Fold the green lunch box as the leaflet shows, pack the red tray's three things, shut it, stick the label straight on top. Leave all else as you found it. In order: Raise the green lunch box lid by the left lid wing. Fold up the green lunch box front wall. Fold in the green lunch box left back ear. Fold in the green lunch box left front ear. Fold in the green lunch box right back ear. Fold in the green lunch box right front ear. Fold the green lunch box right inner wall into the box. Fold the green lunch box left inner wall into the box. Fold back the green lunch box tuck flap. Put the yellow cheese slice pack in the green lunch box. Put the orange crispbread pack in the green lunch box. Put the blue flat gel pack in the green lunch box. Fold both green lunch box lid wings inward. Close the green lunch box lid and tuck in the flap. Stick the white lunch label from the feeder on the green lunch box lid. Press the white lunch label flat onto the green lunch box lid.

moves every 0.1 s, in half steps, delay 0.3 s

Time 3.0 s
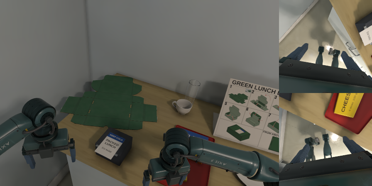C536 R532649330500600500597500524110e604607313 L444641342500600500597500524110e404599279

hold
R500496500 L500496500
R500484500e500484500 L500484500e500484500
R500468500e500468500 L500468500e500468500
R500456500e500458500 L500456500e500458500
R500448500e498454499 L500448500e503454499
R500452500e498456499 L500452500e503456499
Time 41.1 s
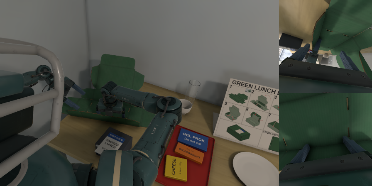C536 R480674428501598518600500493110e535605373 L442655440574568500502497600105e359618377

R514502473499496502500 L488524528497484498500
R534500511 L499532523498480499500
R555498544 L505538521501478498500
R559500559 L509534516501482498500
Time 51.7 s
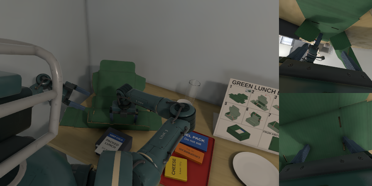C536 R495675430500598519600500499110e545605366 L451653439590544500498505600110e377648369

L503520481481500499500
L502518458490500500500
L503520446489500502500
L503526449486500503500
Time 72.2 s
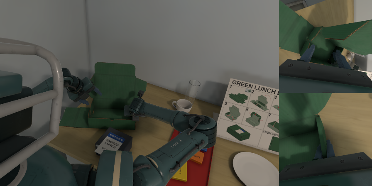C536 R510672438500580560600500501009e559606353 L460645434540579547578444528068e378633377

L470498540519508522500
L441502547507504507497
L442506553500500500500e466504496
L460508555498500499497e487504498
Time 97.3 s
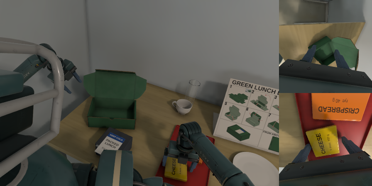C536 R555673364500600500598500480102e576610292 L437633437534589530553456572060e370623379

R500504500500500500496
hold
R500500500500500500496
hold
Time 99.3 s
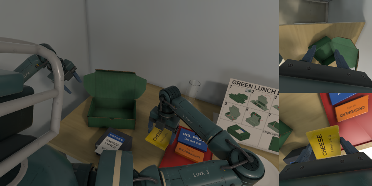C536 R530651388500600499579499439089e572601330 L437633437534589530553456572060e370623379

R411504589503548499500
R409502591503548499500 L500500500
R411502589503548502500
R412502588503548502500
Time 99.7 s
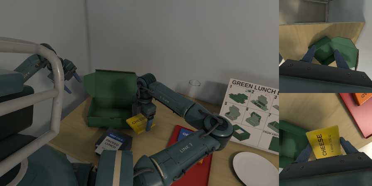C536 R513651404500600499556499417089e562598348 L437633437534589530553456572060e370623379

R414504584503546499500
R428502570503540499500
R451502551503528499500
R478500529502514501500
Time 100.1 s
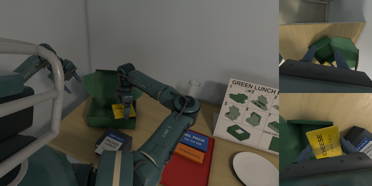C536 R493651423500600500523500403089e543597367 L437633437534589530553456572060e370623379

R495500511
hold
hold
hold
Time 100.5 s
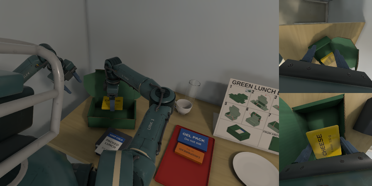C536 R481652434500600500502500400089e528597375 L437633437534589530553456572060e370623379

hold
hold
R501498498
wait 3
R500526500500502500500
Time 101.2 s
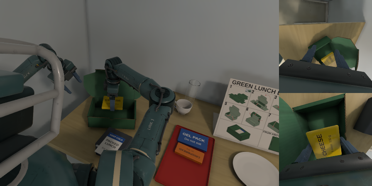C536 R481652434500600500502500400089e528597375 L437633437534589530553456572060e370623379

R501554498
R501576498498500499500
R498580499
R498574499
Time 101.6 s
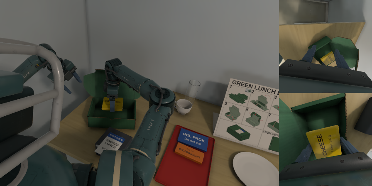C536 R481658434500600500501500400089e528600376 L437633437534589530553456572060e370623379

R501558498
R501536498
R500518500500500500511
R500508500
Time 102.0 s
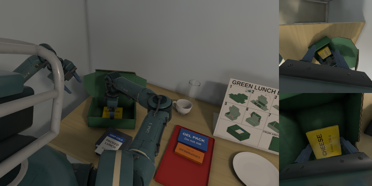C536 R481673434500600500501500400089e527607376 L437633437534589530553456572060e370623379

hold
hold
R500494500
R500464500e503474499 Le498500499
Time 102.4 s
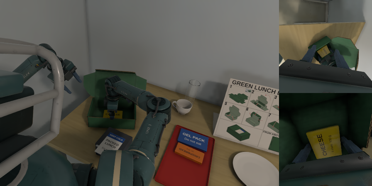C536 R481676434500600500501500400100e527609376 L437633437534589530553456572060e370623379

R500428500502500501496
R512410493502502501500
R527410485500506500496
R558442467500510500496
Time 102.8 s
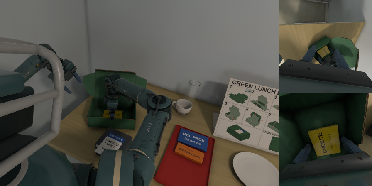C536 R481670434500600500502500400100e527606376 L437633437534589530553456572060e370623379

R587476450500514500496
R605494441500516500496
R608500440498516499496
R609502439498516499496
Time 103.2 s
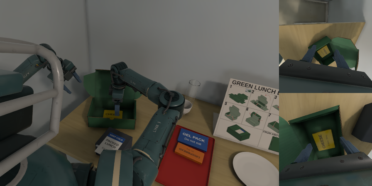C536 R490655429500600501496501400090e535598372 L437633437534589530553456572060e370623379

R610502437497518501496
R611502435497518501496
R610502437500516500496
R610500437500516500496e551506407
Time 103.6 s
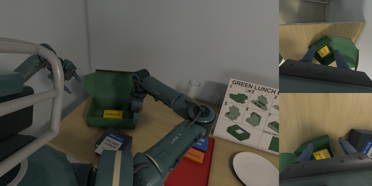C536 R514655416500600501484501401082e555598357 L437633437534589530553456572060e370623379

R610500437498518499496
R610500437498518499500
R610504437498516499500
R609512439498516499500
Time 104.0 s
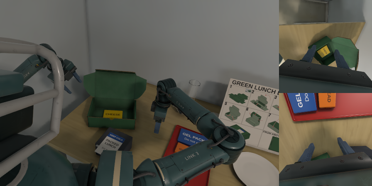C536 R542655400500600500469500405074e571601331 L437633437534589530553456572060e370623379

R605520441498516499500
R583524452498514499500
R558524467500510500500
R528514483
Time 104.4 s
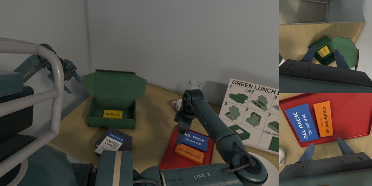C536 R565657387500600500458500409074e576605313 L437633437534589530553456572060e370623379

hold
hold
hold
hold
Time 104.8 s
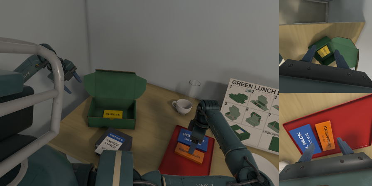C536 R573661383499600500454500411074e577607308 L437633437534589530553456572060e370623379

hold
R499500502
hold
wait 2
R493518486494500501500
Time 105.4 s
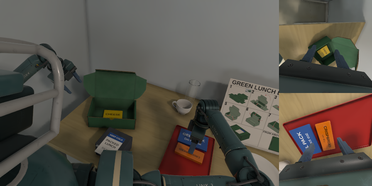C536 R573661383500600500454500411074e577607308 L437633437534589530553456572060e370623379

R486536474491498503500
R485542468489496505500
R487538472491496506500
R492532483495498504500
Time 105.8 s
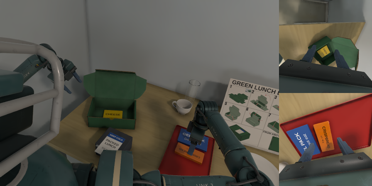C536 R572663381499600497454497411074e577607308 L437633437534589530553456572060e370623379

R497526493
R497516493
R495512489
R493512486
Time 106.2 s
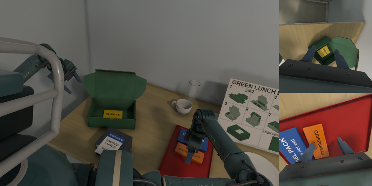C536 R570671376496600493456492411074e577607306 L437633437534589530553456572060e370623379

R494508484
R501486496497500501500
R508462513501500498500
R513448528508500496500
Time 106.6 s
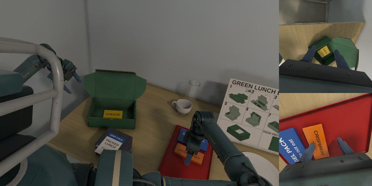C536 R569671375497600494456493410074e577608304 L437633437534589530553456572060e370623379

R515452532511500495500
R510472521
R504490508
hold
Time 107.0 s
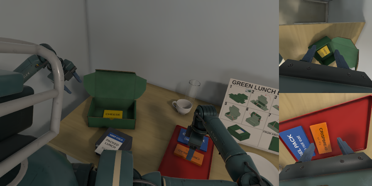C536 R570663378499600498456498410074e577607305 L437633437534589530553456572060e370623379

R500500500501500498500
hold
hold
hold
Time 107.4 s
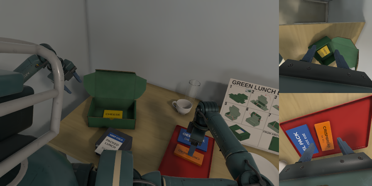C536 R571661380500600500456500410074e577607306 L437633437534589530553456572060e370623379

hold
hold
R501502498
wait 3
R500526500500500500497
R500550500
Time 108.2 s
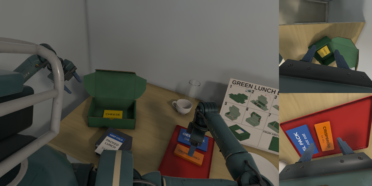C536 R571661380500600500456500410074e577607305 L437633437534589530553456572060e370623379

R500558500
R500552500
R500538500
R500524500500498500496
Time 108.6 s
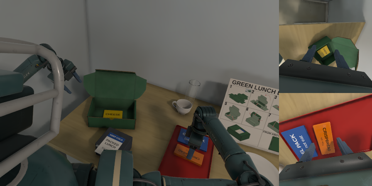C536 R571670380500600500456500410071e577607306 L437633437534589530553456572060e370623379

R500510500
R500502500500500500496
hold
R500500500500500500496
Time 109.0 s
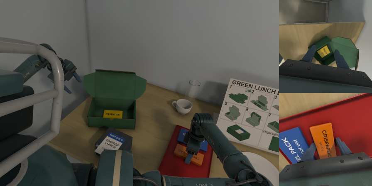C536 R571675380500600499456500410067e577608306 L437633437534589530553456572060e370623379

hold
R500500500500500500496
hold
R500500500500500500496
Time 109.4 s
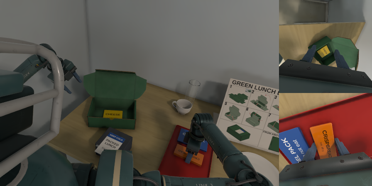C536 R572675380500600499456500410059e577608307 L437633437534589530553456572060e370623379

hold
R500496500
R500476500
R498450503500500500506
R486424510
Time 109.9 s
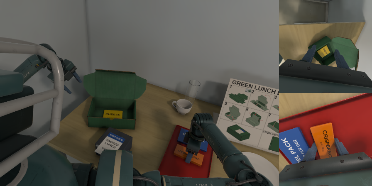C536 R572675380500600499456500410057e577608306 L437633437534589530553456572060e370623379

R470408519500496500500
R442422536500490500500
R416446552500488500500
R402474562500486500500e488476579 Le502500501
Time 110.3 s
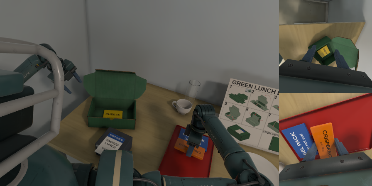C536 R569660382500600500458500409057e577607307 L437633437534589530553456572060e370623379

R395490566500484500500
R393496565502484501500
R390504566501484503500
R392504567501484503500
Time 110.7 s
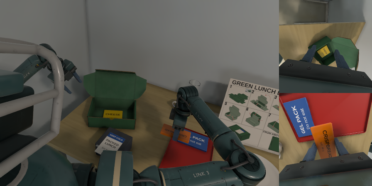C536 R551653392501600500466500406057e575604319 L437633437534589530553456572060e370623379

R392502567500484500500
R392502567502484501500e440486592
R393502565502484501500e432484587
R393502565502484501500
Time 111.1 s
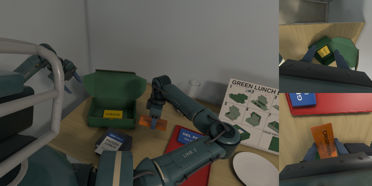C536 R525653408500600499479499402057e564599345 L437633437534589530553456572060e370623379

R393502565503484499500
R394502564503484499500
R397502563500484500500
R415502551500486500500
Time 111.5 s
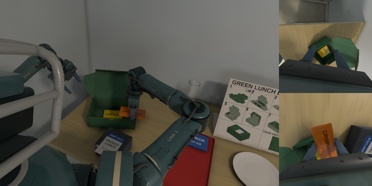C536 R504653421500600500490500401057e552597360 L437633437534589530553456572060e370623379

R442502536502490501500
R472498520
R491498506
hold
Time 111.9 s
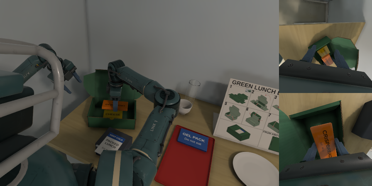C536 R483654433500600499501499400057e532598374 L437633437534589530553456572060e370623379

hold
R502520501
R500542500
R501558498498500499500
R500562500
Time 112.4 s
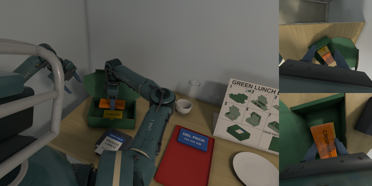C536 R481654434500600500502500400057e528599375 L437633437534589530553456572060e370623379

R500556500
R501544498
R500528500
R500518500500500500512
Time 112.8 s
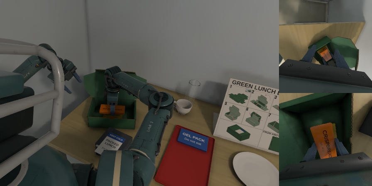C536 R481667434500600499501499400057e527605376 L437633437534589530553456572060e370623379

hold
hold
hold
R500496500
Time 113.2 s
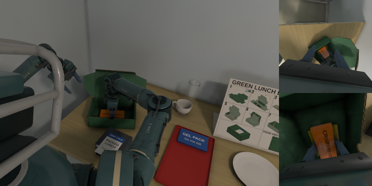C536 R481672434500600500501500400067e527607376 L437633437534589530553456572060e370623379

R500464500
R503430499502502501537
R521418495
R543428486500504500500e539458478
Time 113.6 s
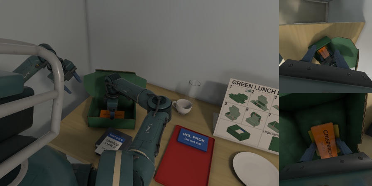C536 R481670434500600499501499400069e527606376 L437633437534589530553456572060e370623379

R576456477500510500500
R603484466500512500500
R616500460498512499500
R621500461498514499500
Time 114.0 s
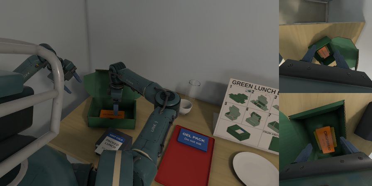C536 R488655432500600501499501400097e532599374 L437633437534589530553456572060e370623379

R618502461498514499500
R618502461500514500500
R621502461500514500500
R619502460498512499500
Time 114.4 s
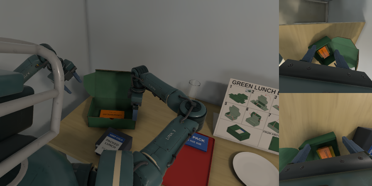C536 R513655424500600500489500401106e550598362 L437633437534589530553456572060e370623379

R618502461498512499500
R617500463498514499500e535502437
R618500461498514499500e529500443
R616502460500514500500
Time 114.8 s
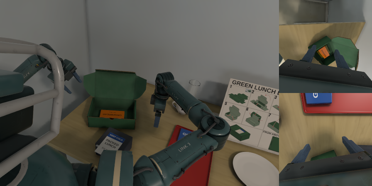C536 R539655416500600500479500402106e563600347 L437633437534589530553456572060e370623379

R615514462500512500500
R608526465498512499500
R587528472498510499500
R562524479499508497500
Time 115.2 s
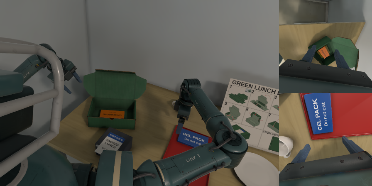C536 R568656407500600500468500405106e571602332 L437633437534589530553456572060e370623379

R532514488501504498500
hold
hold
hold
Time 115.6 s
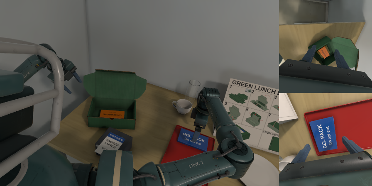C536 R582661402500600500463500407106e573604328 L437633437534589530553456572060e370623379

hold
hold
hold
R499498502
hold
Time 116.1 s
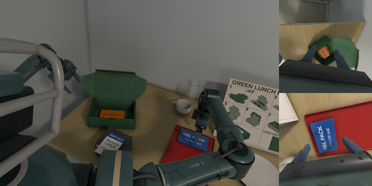C536 R582661402500600500462500407106e573604328 L437633437534589530553456572060e370623379

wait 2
R500526500500500500496
R498550499
R499558497
R499550497
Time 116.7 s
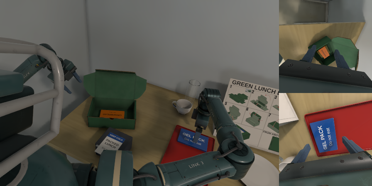C536 R582662402500600500462500407105e573604328 L437633437534589530553456572060e370623379

R499530494
R496512492
R497508493
R499512497500500500496
